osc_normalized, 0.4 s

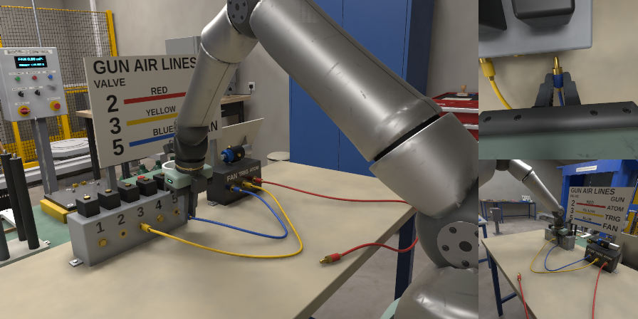R 644 -97 51, 18 0 -98, -1 -100 0, 14. Camera -15 423 411, 65 -71 -26, -74 -67 -4

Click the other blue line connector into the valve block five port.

[0.091, 0.002, -0.002, 0.005, 0.010, -0.006, 1.00]
